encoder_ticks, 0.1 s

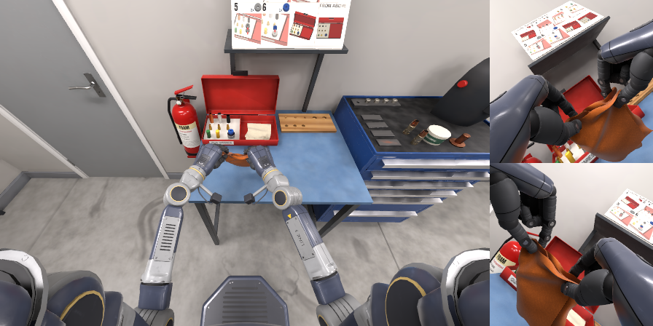R joints 20 2 -39 96 -143 13 144, 551 -7 1048, 69 34 -64, 58 29 77, 0, tips 16 41 125, 16 56 126, 6 45 63, -10 43 56, -22 42 51. L joints 5 -1 -9 102 61 -27 -60, 542 72 1066, 68 -36 -64, -57 30 -76, 0, tips 16 -40 124, 16 -55 125, 6 -44 67, -10 -42 60, -21 -41 54. Torso joints 717. Base. Head 0 52. Camera 105 1 1572, 62 0 -79, 0 -100 0
2281,2071,1601,3135,425,2191,3688,0,16,41,125,16,56,126,6,45,63,-10,43,56,-22,42,51,2105,2035,1948,3204,2747,1735,1366,0,16,-40,124,16,-55,125,6,-44,67,-10,-42,60,-21,-41,54,717,0,0,2048,2048,2639

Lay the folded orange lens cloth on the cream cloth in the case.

2281,2078,1601,3127,430,2190,3689,0,15,53,120,18,42,121,6,44,63,-10,43,56,-22,42,51,2104,2042,1947,3196,2745,1737,1369,0,16,-44,123,17,-52,124,6,-44,67,-10,-42,60,-21,-40,54,717,20,-6,2047,2047,2639
